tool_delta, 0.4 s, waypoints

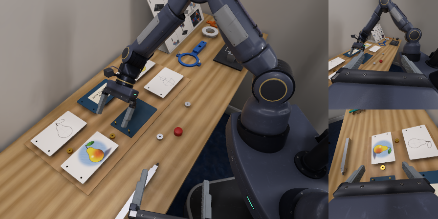R -157 643 484, -34 67 -66, -82 13 56, 110. L 39 431 170, 16 15 98, 99 1 -16, 110. Base. Camera 731, 3 77 63, 100 -4 0

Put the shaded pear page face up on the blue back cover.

R581480581490492489500 L500500500500500500500 B500500500
